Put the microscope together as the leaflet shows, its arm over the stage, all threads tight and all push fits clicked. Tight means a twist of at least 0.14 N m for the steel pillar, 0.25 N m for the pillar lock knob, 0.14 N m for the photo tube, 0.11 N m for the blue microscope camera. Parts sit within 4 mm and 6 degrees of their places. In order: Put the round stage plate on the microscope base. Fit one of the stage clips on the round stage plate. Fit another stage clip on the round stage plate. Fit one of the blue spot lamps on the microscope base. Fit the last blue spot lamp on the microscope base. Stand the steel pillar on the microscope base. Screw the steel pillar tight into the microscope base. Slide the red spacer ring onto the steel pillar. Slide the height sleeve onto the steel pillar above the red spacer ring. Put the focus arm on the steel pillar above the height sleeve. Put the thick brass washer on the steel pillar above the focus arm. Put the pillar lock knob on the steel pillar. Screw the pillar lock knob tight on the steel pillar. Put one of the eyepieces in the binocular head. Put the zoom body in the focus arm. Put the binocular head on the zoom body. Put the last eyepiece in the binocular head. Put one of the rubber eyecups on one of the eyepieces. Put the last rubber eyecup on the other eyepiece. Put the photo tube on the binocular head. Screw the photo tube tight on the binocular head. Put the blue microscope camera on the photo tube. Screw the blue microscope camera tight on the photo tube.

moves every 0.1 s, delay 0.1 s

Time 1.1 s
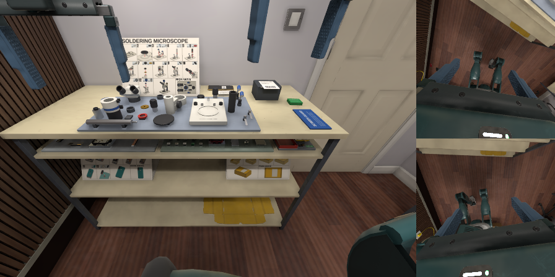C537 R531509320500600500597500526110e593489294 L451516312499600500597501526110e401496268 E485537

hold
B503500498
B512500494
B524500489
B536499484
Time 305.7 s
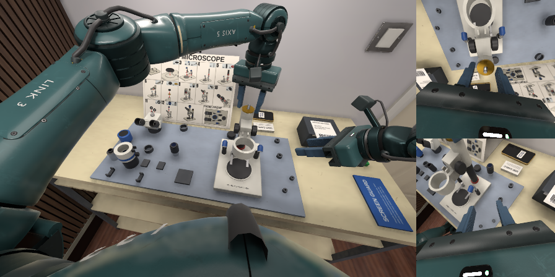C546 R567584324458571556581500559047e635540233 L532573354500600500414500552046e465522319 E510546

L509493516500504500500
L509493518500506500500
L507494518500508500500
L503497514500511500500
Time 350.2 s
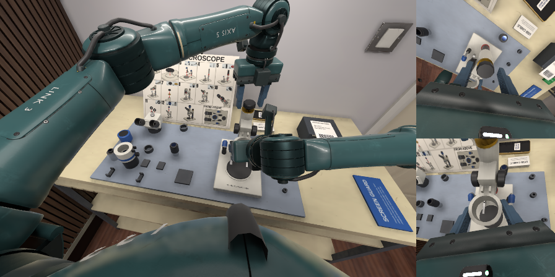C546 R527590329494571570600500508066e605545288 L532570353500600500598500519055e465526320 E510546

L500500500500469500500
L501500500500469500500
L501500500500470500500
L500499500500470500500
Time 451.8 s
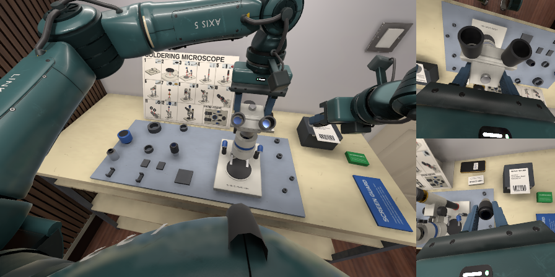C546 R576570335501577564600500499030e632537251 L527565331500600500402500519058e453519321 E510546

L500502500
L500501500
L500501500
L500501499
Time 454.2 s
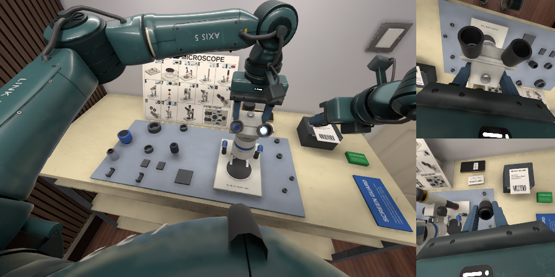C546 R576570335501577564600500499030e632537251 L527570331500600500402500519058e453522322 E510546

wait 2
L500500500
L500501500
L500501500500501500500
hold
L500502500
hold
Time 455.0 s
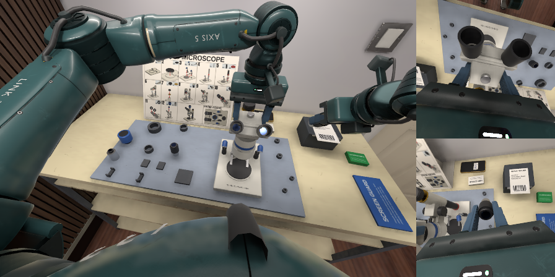C546 R576570335501577564600500499030e632537251 L527571331500600500402500520058e453522322 E510546

L500499500
L500499500
L500501500
L500502500
L500502500
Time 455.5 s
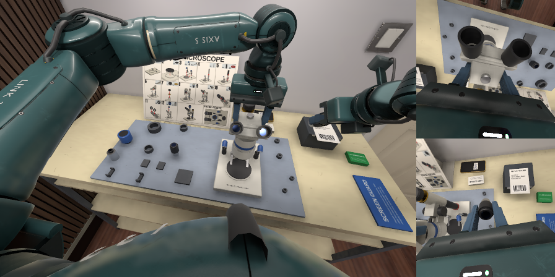C546 R576570335501577564600500499030e632537251 L528572331500600500402500520058e453523322 E510546

L500502500
L500503500
hold
L500502500
hold
hold
L500503500
L500505500
L500507500
L500508500
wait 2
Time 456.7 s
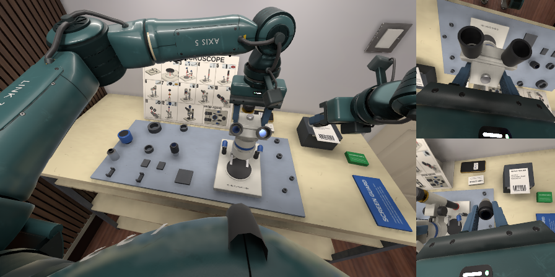C546 R576570335501577564600500499030e632537251 L528572331501600500402501520058e453523322 E510546

hold
L500509500
hold
L500508500
hold
hold
L500509500
hold
L500508500
hold
L500509500
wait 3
L500499501
hold
L500500501500500500500
hold
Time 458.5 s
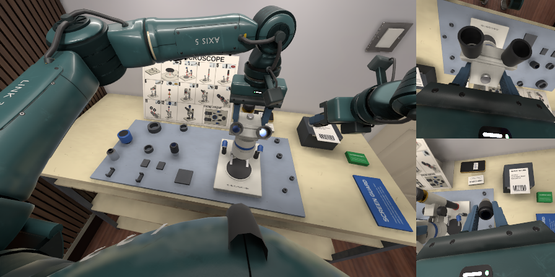C546 R576570335501577564600500499030e632537251 L528572331500600499402500520058e453523322 E510546

hold
L500499500
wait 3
L500500500500500500518
hold
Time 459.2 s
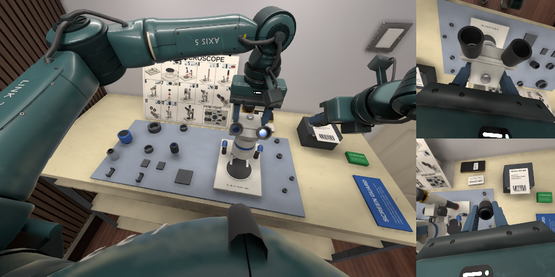C546 R576570335501577564600500499030e632537251 L528572331501600500402501520058e453523322 E510546

hold
hold
hold
hold
R499498499
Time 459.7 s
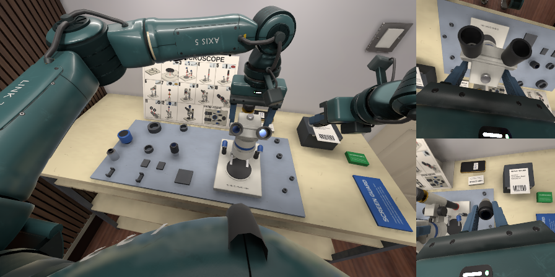C546 R576570335501577564600500499030e632537251 L528572331501600500402501520076e453523322 E510546

R497497497 L499498500
R494495495501501500500 L499489500
R492494493 L499480501
R490492492501501500500 L499474502
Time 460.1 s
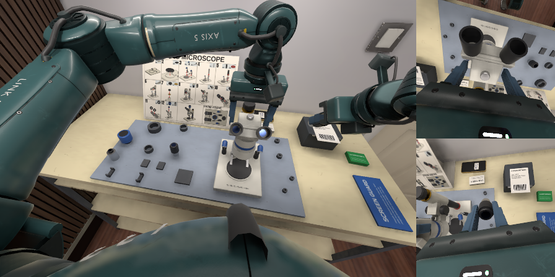C546 R574568334501576564600500498030e632537251 L527569331501600500402501520076e453522322 E510546

R488491490501501500500 L496472502500500500470
R487490488501502500500 L489476505
R486490487501502500500 L480483508
R485489487501502500500 L472491510
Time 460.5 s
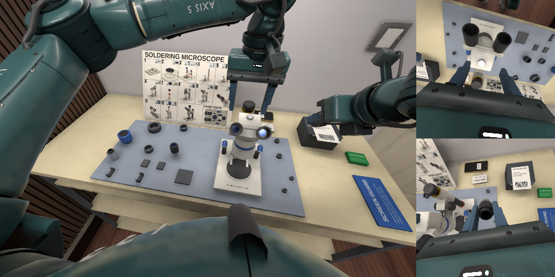C546 R569564329503575566600500496030e631535253 L524558333501600500402501520061e451517320 E510546

R485489488502502500500 L466498510
R485490486 L463503511
R484490485501501500500 L461506512
R485489486501502500500 L461508511
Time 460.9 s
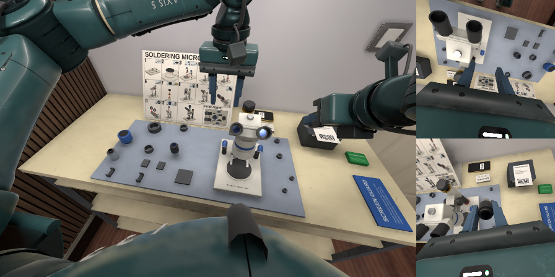C546 R562560323504574567600500494030e629533257 L509558337501600500402501520046e439517321 E510546

R485490488501502500500 L463510509
R484492489501502500500 L466515507
R483493490501502500500 L470522506
R482494489501502499500 L472527505
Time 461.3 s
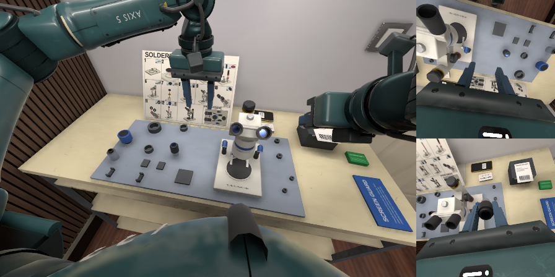C546 R556556318506573568600500491030e625529264 L494563341501600500402501520046e424521319 E510546

R482495489501502499500 L473531505500499501500
R481495491500503500500 L473533505
R480497491500503500500e479484521 L474533506
R480497491500503500500e478479518 L475531507
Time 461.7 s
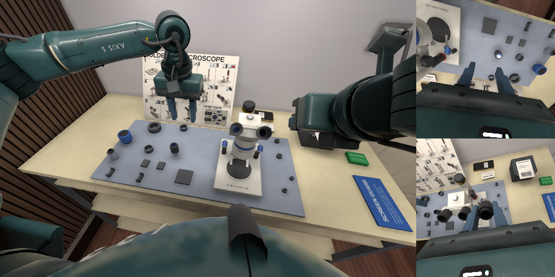C546 R547554313509572569599500487030e618524273 L482577343500600500402500519046e413528316 E510546

R481498490501502500500e478475514 L476530507500499500500
R482498490501502500500e477472511 L478532506
R482499489500503500500e476472509 L481535504
R482499491e476474506 L488535502
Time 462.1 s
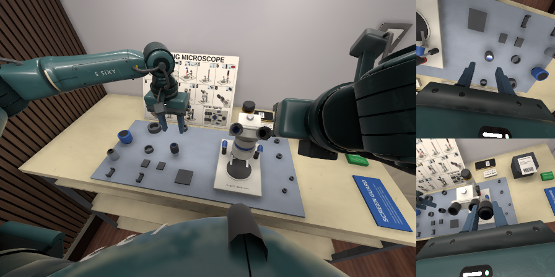C546 R539553309512571569599500483030e608514280 L472591346500600500402500519046e405535313 E510546

R484499494500502500500e478476503 L494533500
R487502499e482481503 L498529500
R490504502e487488503 L499524500
R492504504500500501500e491492502 L500518500
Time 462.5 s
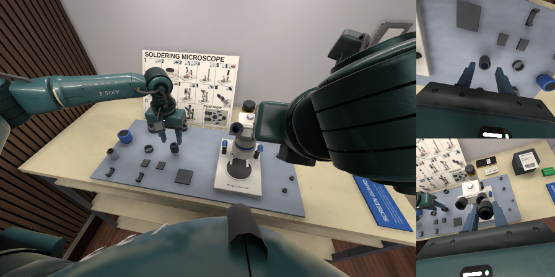C546 R533553307514571569598499480030e599503282 L469604346500600500402500519046e403541312 E510546

R494503504e493494500 L501512500
Re496496499 L501506500
R499500501 L500502500
hold
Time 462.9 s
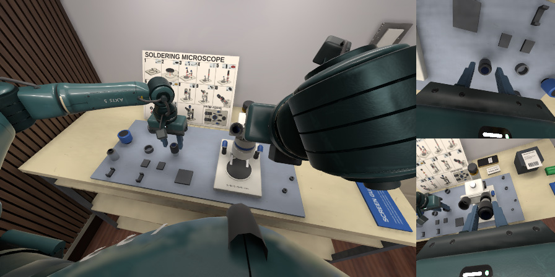C546 R531554308514571569598500480030e596501282 L470609346500600500402500519046e404543312 E510546

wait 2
R500501500
R501501501
R501501502
R500501502
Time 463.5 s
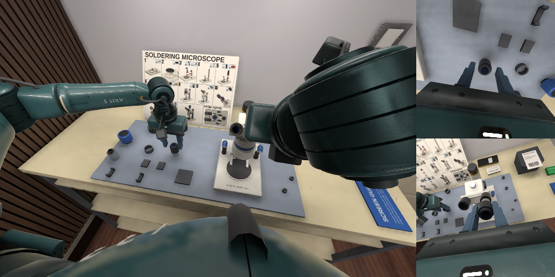C546 R531555309514571569598500480030e596501282 L469609346500600500402500519046e404543312 E510546

R500502502
hold
R500502501
R500502501
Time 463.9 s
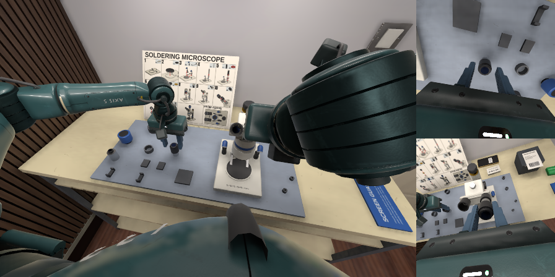C546 R531555310514571569598500480030e596501283 L469609346500600500402500519046e404543312 E510546

R500502502
hold
R501501501
R501501502
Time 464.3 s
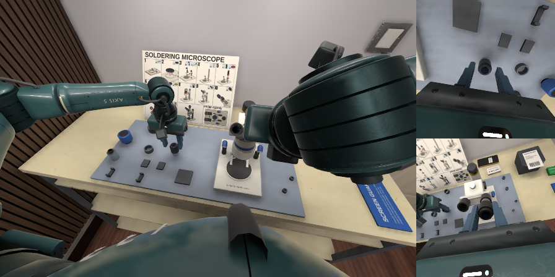C546 R531556310514571569598500480030e596502283 L469609346500600500402500518046e404543312 E510546

R500502502
hold
R500501501
R501501502
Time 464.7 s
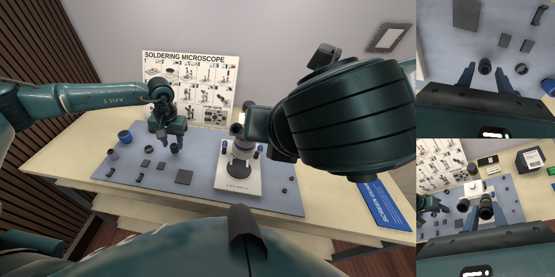C546 R531557311514571569598500480030e596502283 L469609346500600500402500518046e404543312 E510546

R501502502
R500502502
R500501501
R500501501
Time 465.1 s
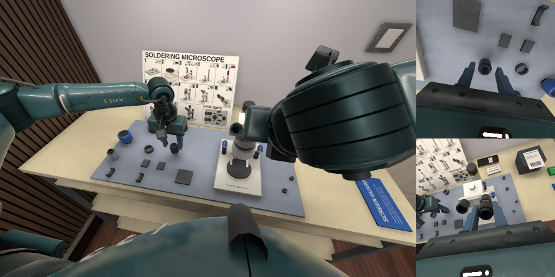C546 R531558312514571569598500480030e597503283 L469609346500600500402500519046e403543312 E510546

R501501501
R500502502
R500502502
R500501502
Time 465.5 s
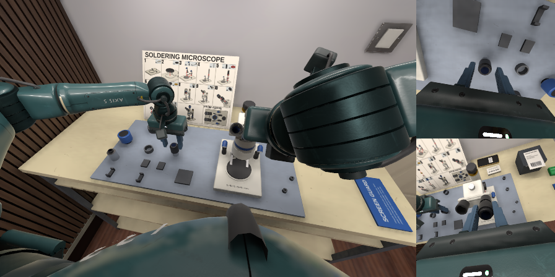C546 R531559312514571569598500480030e597504284 L469609346500600500402500519046e403543312 E510546

R501501501
R501502501
R500502501
R500501502
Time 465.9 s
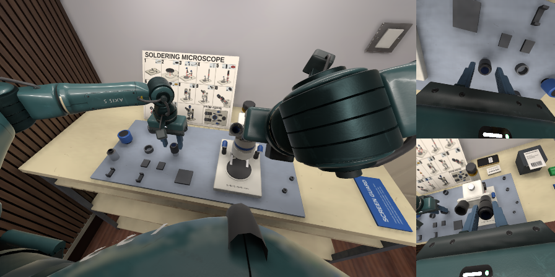C546 R532559313514571569598500480030e597504284 L469609346500600500402500519046e404543312 E510546

R500501502
R500502502
hold
R500501501
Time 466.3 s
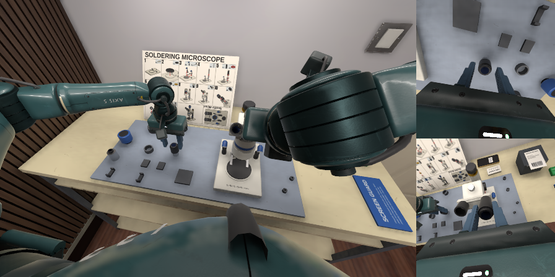C546 R532560314514571569598500480030e597505284 L469609346500600500402500519046e404543312 E510546

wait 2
R501501501
R501502502
hold
R501503503
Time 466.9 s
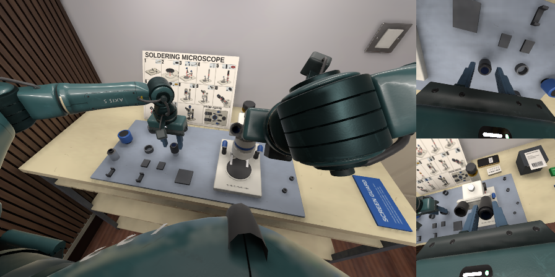C546 R532560314514571569598500480030e597505284 L469609346500600500402500519046e404543312 E510546

hold
hold
hold
R501504504
hold
R501504503
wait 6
R501504504
hold
hold
hold
R500500501500500500500
hold
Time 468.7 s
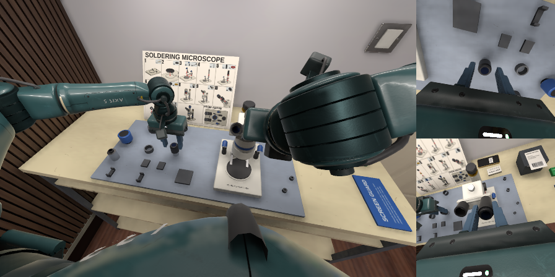C546 R532560314513571569598500481030e598505285 L469609347500600500402500519046e404543312 E510546

hold
hold
R500500500
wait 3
R500500500500500500518
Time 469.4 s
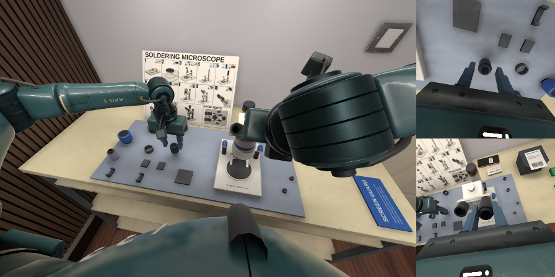C546 R532560314513571569598500481030e597505284 L469609346500600500402500519046e404543312 E510546

hold
hold
hold
hold
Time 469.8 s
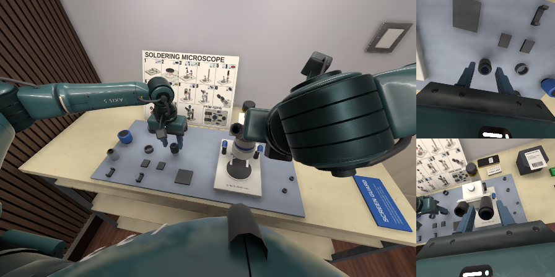C546 R532560314513571569598500481048e597505284 L469609346500600500402500519046e404543312 E510546

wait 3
R500497501 L500501501
R500494502 L501502501
R500488501 L501503501
R500482500 L500503501
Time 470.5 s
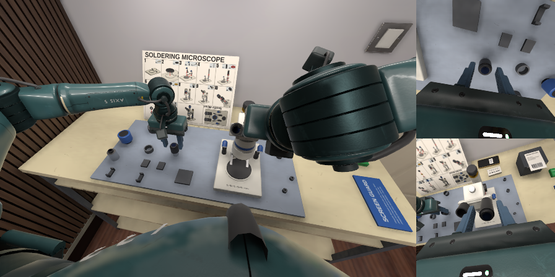C546 R532558314513571569598500480048e598505284 L470610347500600500402500519046e404543312 E510546

R501477499 L500503500
R504475499500499500500 L500503500
R512480499500495500500 L500504500
R520487501500492500500 L500504501
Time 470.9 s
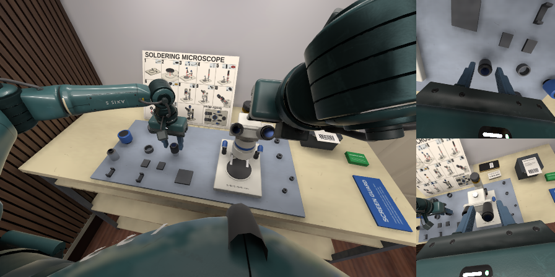C546 R533548314512571569598501482048e600501280 L470611347500600500402500518046e404544312 E510546

R527496503500489500500 L501503501499499500500
R531501504500487500500 L501503500
R533504504500487500500 L501503500
R534504505500487500500 L501503500
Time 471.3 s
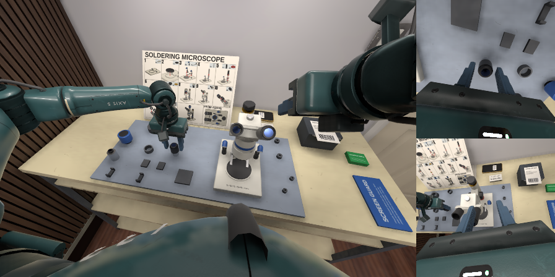C546 R545547315500571570600501499048e617509267 L470613347500600499402500518046e404545312 E510546

R534505504500486499500 L500503501
R534505503500486499500 L500504501
R532503503500487500500 L500504501
R530502503500488500500 L499503501
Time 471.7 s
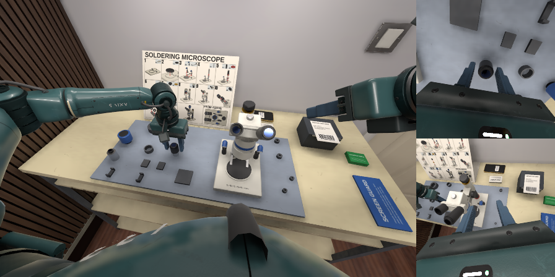C546 R560549317486571569598500520048e631523247 L470614347500600499402500518046e405545312 E510546

R526502502501490500500 L499503501
R520501502501492500500
R515501502500494499500 L500502500
R511502502500496499500
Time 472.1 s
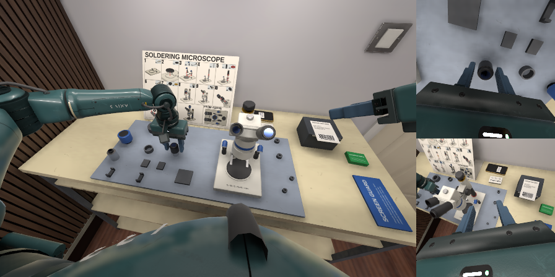C546 R570549318476571567594500533048e635531232 L470615348500600499402500518046e405546312 E510546

R506501501500498500500
hold
R500500500
hold
L500500499
L501499498
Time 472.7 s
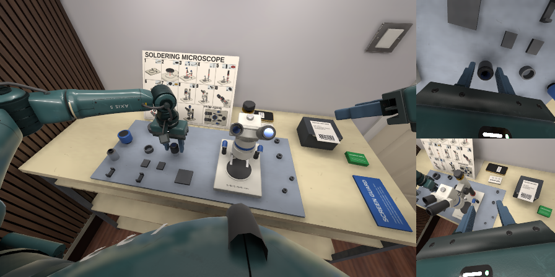C546 R572550318475571566593500536048e635533229 L470615348500600499402500518046e405546312 E510546

L501498498500501499500
hold
L500500499500500500500
hold
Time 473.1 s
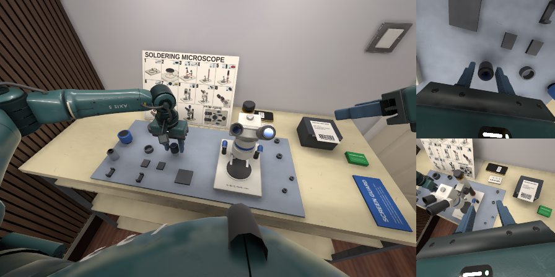C546 R572550318475571566593500536048e635533229 L470615347501600499402501518046e404546312 E510546

L500500500500500500460
L500500500500500500460
L500500500500500500460
hold
hold
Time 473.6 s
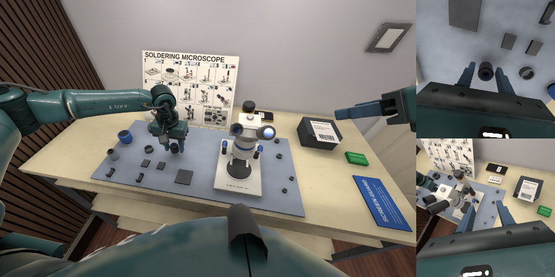C546 R572550318475571566593500536048e635533229 L470615347501600499402501518042e405546312 E510546

L500500500500500500463
hold
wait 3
L500495500501500500500
L501489500
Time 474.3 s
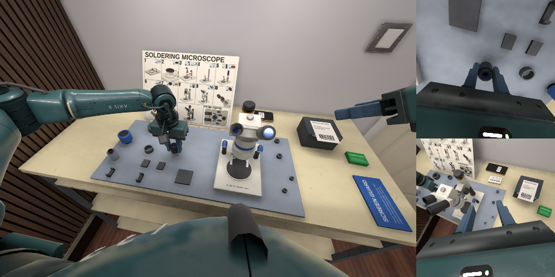C546 R572550318475571566593500536048e635533229 L470615347501600499402501518030e405546312 E510546

L501483499502500500500
L500478497502500500500
L499472496503500499500
L500467496504500499500
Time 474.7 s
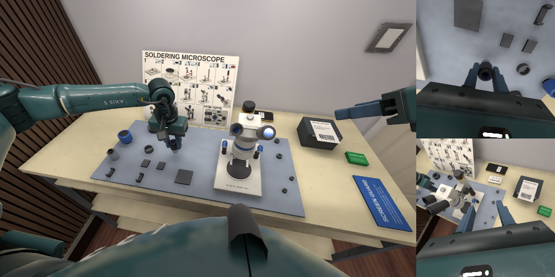C546 R572550318475571566593500536048e635533229 L470608346501600502402500518030e403543311 E510546

L503465494506500499500
L506465491508500499500
L510467486509500498500
L513469482511500498500e499484498
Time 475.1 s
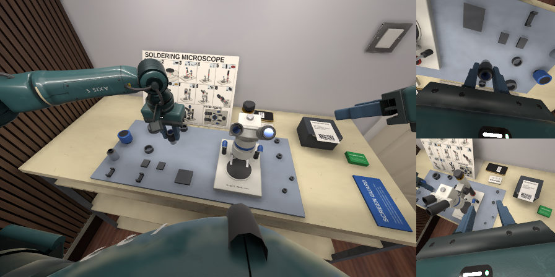C546 R572550318475571566593500536048e635533229 L471593343503599511402501518030e400538309 E510546

L515470481512500498500
L516470482512501498500
L516469482513501497500
L516468482513500497500
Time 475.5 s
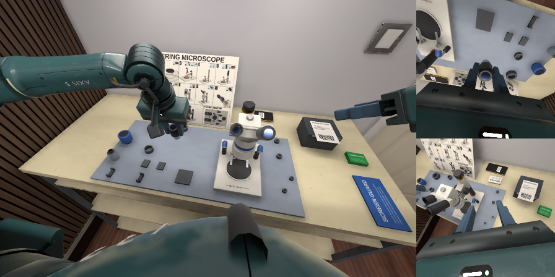C546 R570551318475571566593500536048e633534229 L475582335506596529402500519030e398533309 E510546

L515468483513500498500
L514468483512501498500
L515470481512501498500e516477504
L518472479512500498500
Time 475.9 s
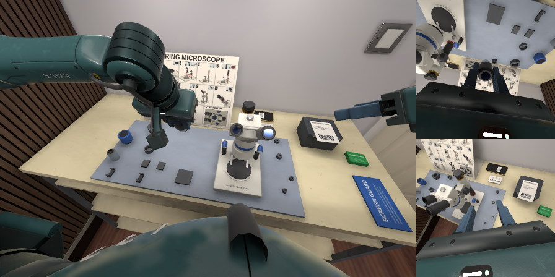C546 R570551318475571566593500536048e633534229 L482567328510588547402500520030e402526310 E510546

L523476478511500498500
L528481479509501498500
L531488482507501498500
L533494484506500498500e545475504
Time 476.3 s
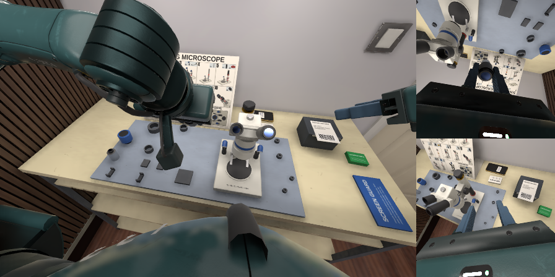C546 R572550318475571566593500536048e635533229 L494555319513579560402500520030e417514314 E510546

L533497485506500499500e545471498
L531498486505500499500e543477497
L527500490503500499500
L523501495502501499500
